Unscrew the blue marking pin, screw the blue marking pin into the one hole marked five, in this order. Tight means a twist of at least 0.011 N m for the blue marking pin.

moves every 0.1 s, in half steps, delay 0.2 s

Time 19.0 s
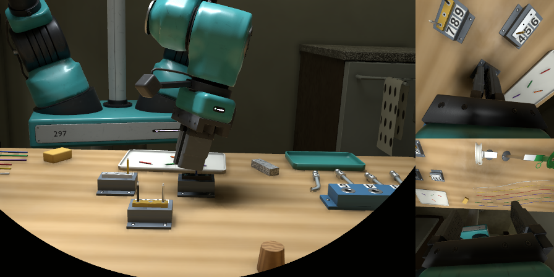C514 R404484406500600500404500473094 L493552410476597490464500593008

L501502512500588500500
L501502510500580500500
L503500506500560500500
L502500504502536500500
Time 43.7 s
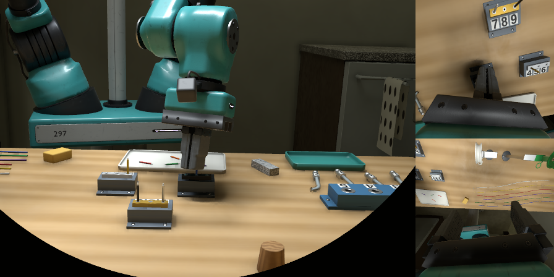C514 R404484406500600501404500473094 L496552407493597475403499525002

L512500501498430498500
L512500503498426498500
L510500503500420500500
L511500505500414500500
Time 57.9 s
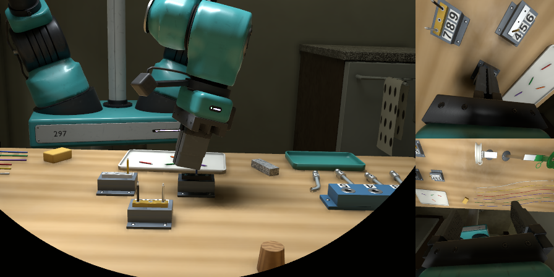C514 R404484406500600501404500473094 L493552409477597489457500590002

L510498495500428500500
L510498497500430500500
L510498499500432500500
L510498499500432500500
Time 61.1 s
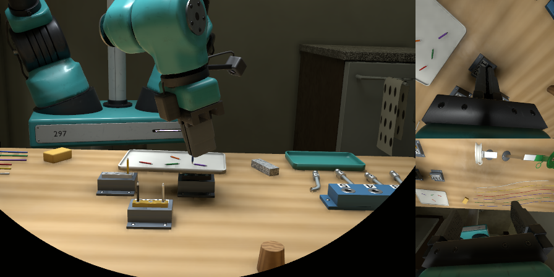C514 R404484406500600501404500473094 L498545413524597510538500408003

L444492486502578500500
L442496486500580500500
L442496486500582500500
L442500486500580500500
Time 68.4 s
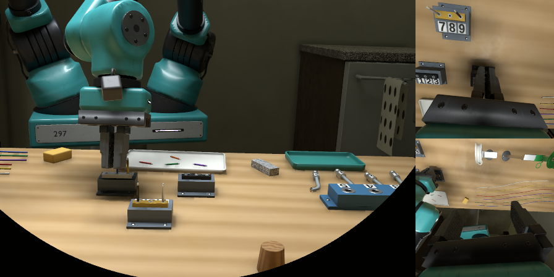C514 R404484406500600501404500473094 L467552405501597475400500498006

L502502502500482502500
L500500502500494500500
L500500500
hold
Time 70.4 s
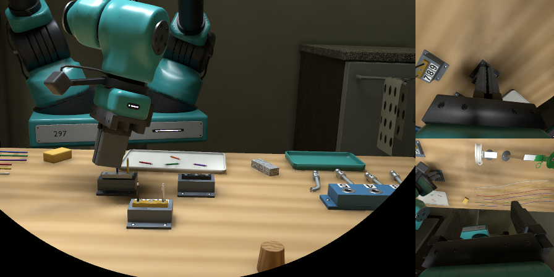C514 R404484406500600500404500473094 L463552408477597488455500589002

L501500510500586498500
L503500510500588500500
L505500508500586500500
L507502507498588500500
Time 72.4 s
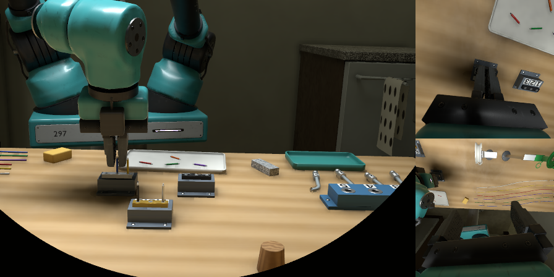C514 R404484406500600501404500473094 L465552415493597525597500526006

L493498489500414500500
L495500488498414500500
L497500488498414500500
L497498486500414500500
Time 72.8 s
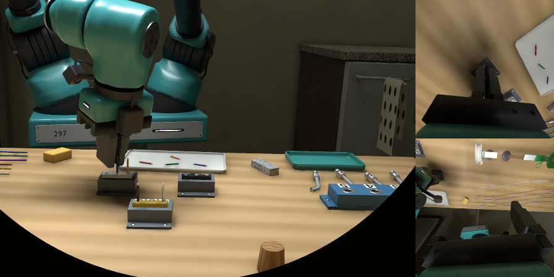C514 R404484406500600501404500473094 L463552413481597518568500573006

L499500486500414500500
L501500488498414500500
L501500488498414500500
L501500488500416502500
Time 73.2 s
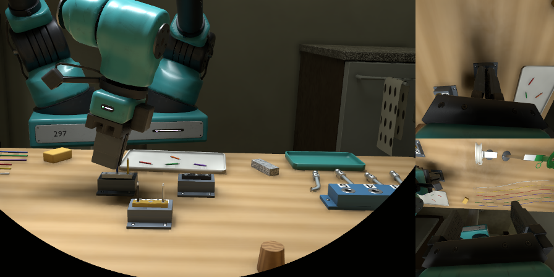C514 R404484406500600501404500473094 L462552410475597503509500600006

L503498488500418502500
L507500489500424500500
L507500491498426498500
L507500491498428500500
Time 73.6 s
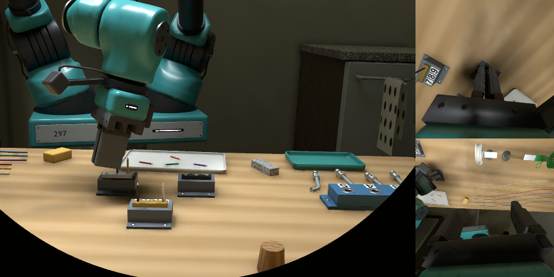C514 R404484406500600501404500473094 L463552407479597485442499581006

L507500493500430500500
L512502495500432500500
L512500497498432500500
L512500501498430500500
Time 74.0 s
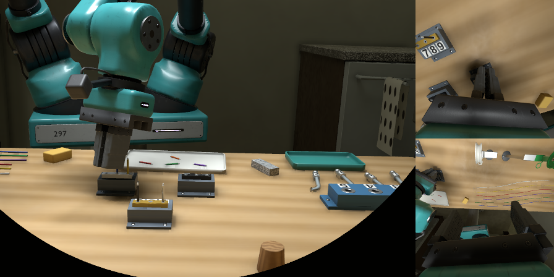C514 R404484406500600501404500473094 L465552406488597477411500546006

L511500505500428500500
L509500505500434500500
L506500503500450500500
L504500502500470500500
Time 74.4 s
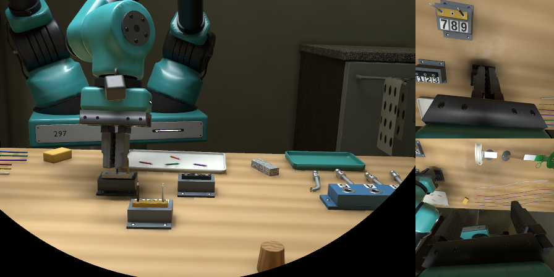C514 R404484406500600501404500473094 L467552406503597475401500489006

L502500500500486500500
L500500500
hold
hold
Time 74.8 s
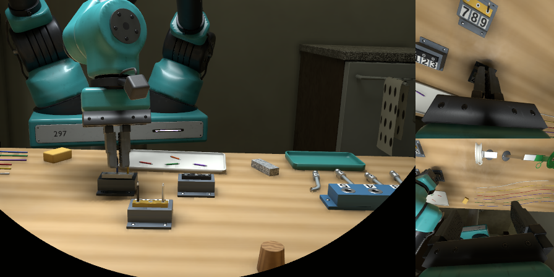C514 R404484406500600501404500473094 L468552406508597476405500470006

L498500500500512500494
L496500498500526500500
L494500499500546500500
L492500499500562500500
L490500499500570500500
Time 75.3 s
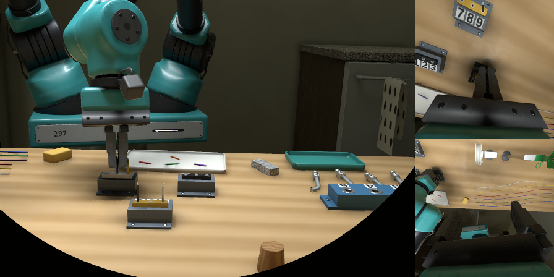C514 R404484406500600501404500473094 L467552406504597475401500483002

L490500501500572500500
L490500503500570500500
L490500503500568500500
L492500505502570500500
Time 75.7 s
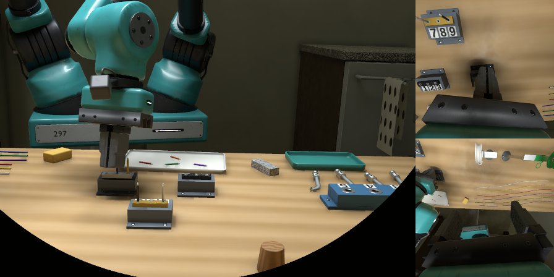C514 R404484406500600501404500473094 L465552406491597476406500535002

L492500505500572500500
L493500507500572500500
L495500509500576498500
L495500511500582500500
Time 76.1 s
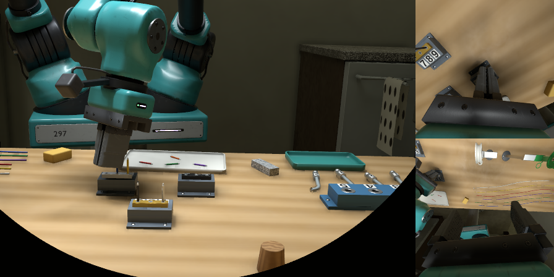C514 R404484406500600500404500473094 L463552407480597484437500577002

L497500510500586500500
L497500512500586500500
L499500512500588500500
L501500512500588500500
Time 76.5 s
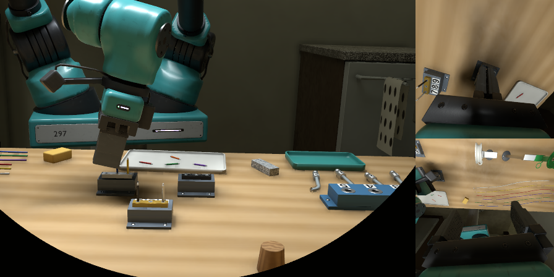C514 R404484406500600500404500473094 L462552409474597497485500599002

L503500510500586500500
L505500510500586500500
L507500509500588500500
L509500507500588500500
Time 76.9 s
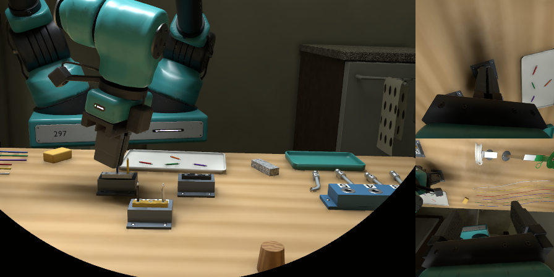C514 R404484406500600500404500473094 L463552412479597515555499583002

L511500505500586500500
L510500503500584500500
L510500503500578500500
L508500501498556500500
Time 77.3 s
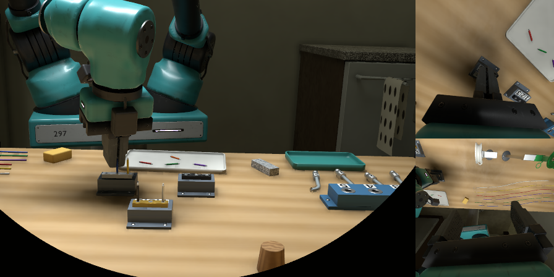C514 R404484406500600500404500473094 L465552414492596525595499533002

L504500500498532500500
L500500500500514500500
hold
hold
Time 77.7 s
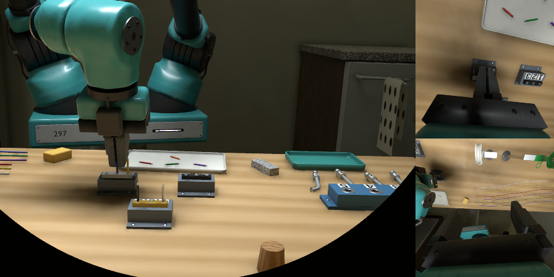C514 R404484406500600501404500473094 L467552414501597526600500498002

L496500502500486502510
L495500507500470502506
L492500505500448500500
L488500497500426500500
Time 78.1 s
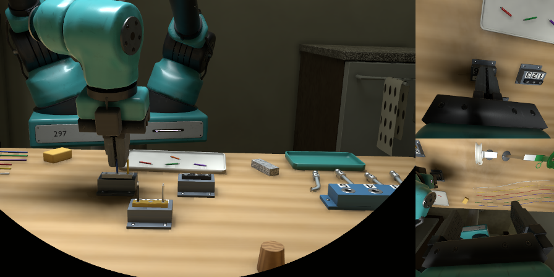C514 R404484406500600501404500473094 L466552415500597526600500500007

L487500491500416500500
L489500489500414500500
L491500489500414500500
L495500488498414500500
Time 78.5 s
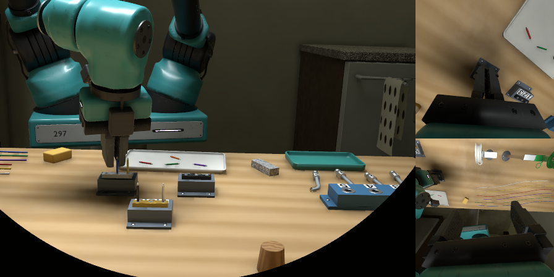C514 R404484406500600501404500473094 L464552414486597522583500555006

L497500488498414500500
L499498486500414500500
L499500486500416500500
L501500488500414500500
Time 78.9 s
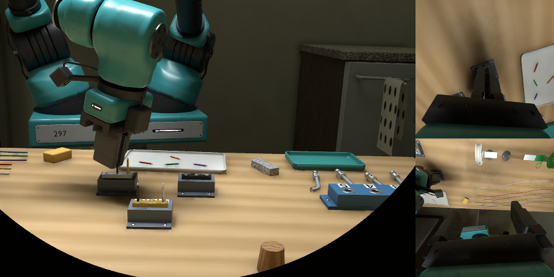C514 R404484406500600501404500473094 L462552411476597508532500595006

L501498488498414500500
L501500488498416500500
L503500488500418500500
L505500489500422502500
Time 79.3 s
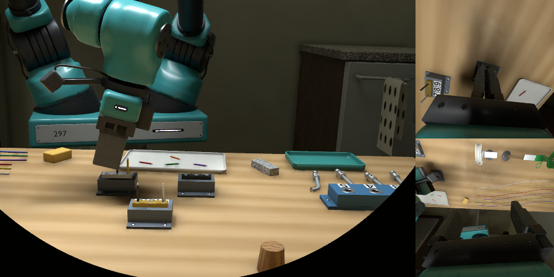C514 R404484406500600501404500473094 L463552409476597492469500595006

L507500489498426500500
L509500491500428500500
L509500493500430500500
L510500497498430500500
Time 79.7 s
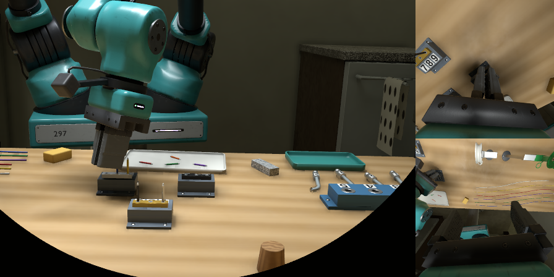C514 R404484406500600501404500473094 L464552406482597481426500568006

L510500499498430500500
L512500501500430500500
L510500503500428500500
L508500503498434500500
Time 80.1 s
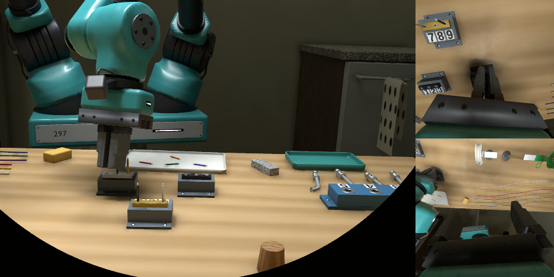C514 R404484406500600501404500473094 L466552406496597474401500515006

L506500503498452500500
L504500502500470500500
L502500500
hold
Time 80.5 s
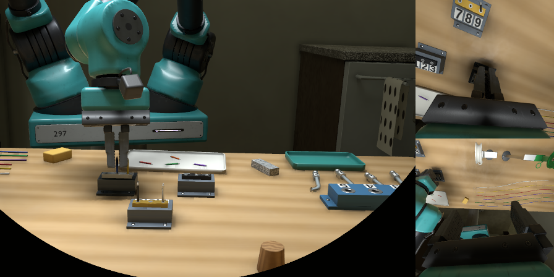C514 R404484406500600501404500473094 L468552406506596474403500475006

hold
hold
L498500500500512500494
L496500500500526500500
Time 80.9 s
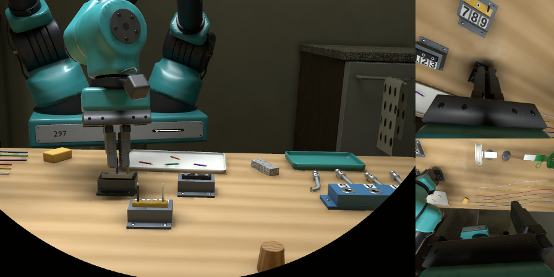C514 R404484406500600501404500473094 L468552406508597475405500470006

L494500499500546500500
L492500499500564500500
L492500499500570500500
L492500501502568500500
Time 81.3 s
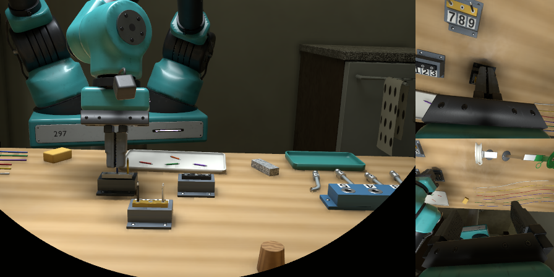C514 R404484406500600501404500473094 L467552406499596474400499502002

L492500503502568500500
L492500503500570500500
L492500505500568498500
L494500505500568498500
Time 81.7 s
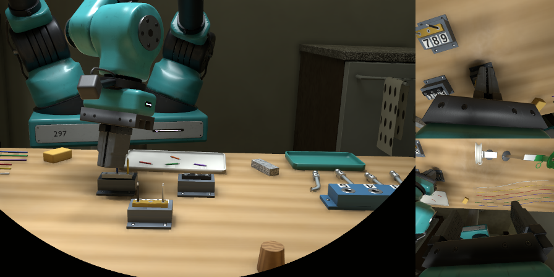C514 R404484406500600501404500473094 L465552406487597477411499546002

L495500507500572500500
L495500509500576500500
L497500508500582500500
L497500510500584500500
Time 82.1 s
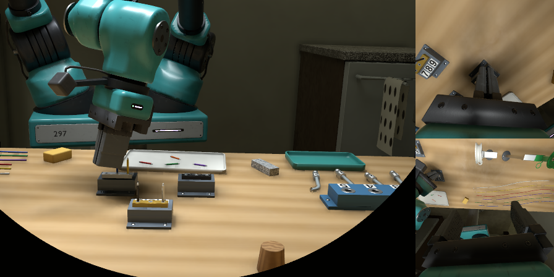C514 R404484406500600501404500473094 L463552408476596488454499589002

L499500510500586498500
L501500512500586498500
L503500510500584500500
L505500510500586500500
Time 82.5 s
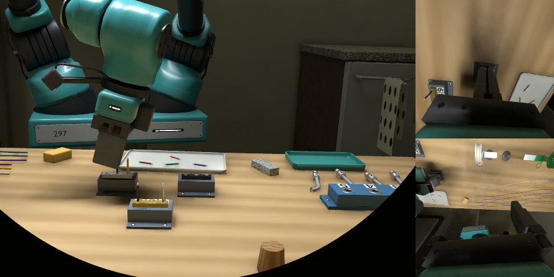C514 R404484406500600500404500473094 L462552410474597503508499600002

L507500509500586500500
L509500509500586500500
L509500507500586498500
L511500505500588498500
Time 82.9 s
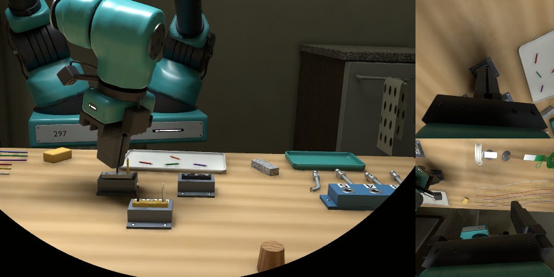C514 R404484406500600501404500473094 L464552413482596520573500569002

L511500505500586500500
L510500503500576500500
L508500501500556500500
L506500499500536500500
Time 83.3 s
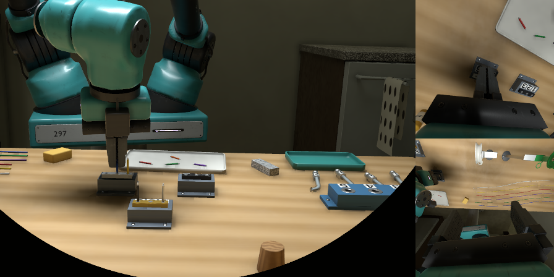C514 R404484406500600501404500473094 L466552414497597526599499513002

L502500500500516500500
hold
hold
L496500504500488500510
